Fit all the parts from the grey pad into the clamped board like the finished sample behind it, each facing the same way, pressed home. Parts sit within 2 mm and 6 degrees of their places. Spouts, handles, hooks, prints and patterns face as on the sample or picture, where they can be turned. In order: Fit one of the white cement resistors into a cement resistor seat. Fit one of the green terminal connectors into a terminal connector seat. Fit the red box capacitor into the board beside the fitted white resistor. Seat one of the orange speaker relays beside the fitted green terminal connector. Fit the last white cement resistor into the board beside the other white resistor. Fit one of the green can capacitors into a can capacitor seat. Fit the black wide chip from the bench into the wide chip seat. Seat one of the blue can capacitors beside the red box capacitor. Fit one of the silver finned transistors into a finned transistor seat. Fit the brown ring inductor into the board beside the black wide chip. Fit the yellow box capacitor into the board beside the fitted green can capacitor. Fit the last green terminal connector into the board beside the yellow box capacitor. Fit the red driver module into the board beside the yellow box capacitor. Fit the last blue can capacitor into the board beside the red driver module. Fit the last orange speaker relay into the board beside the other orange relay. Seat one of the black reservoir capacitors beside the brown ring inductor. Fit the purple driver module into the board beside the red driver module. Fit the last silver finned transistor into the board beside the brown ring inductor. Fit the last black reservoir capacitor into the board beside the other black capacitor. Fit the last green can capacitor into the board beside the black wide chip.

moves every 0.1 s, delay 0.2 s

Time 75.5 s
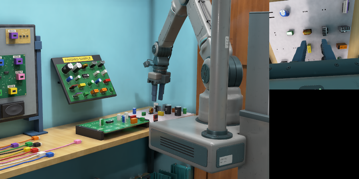C508 R526582732491599507566500575035e554469664

R518513531502500501500
R511514519
R505511508501500501500
R501506502
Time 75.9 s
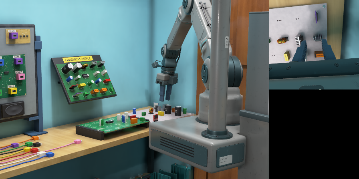C508 R534586746490599509566500575035e559477672

hold
hold
hold
R500505500
R500510500
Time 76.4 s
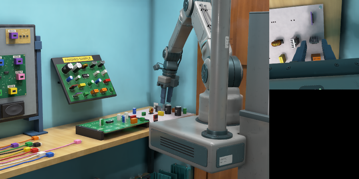C508 R534588746489599509566500575035e559478673

R500514500
R500513499
R500510499
R500506500
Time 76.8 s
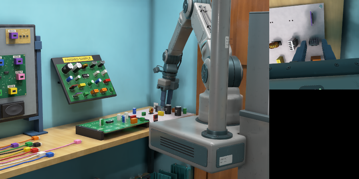C508 R534593746489599509566500575035e559480675

hold
hold
R500500500500500500465
hold
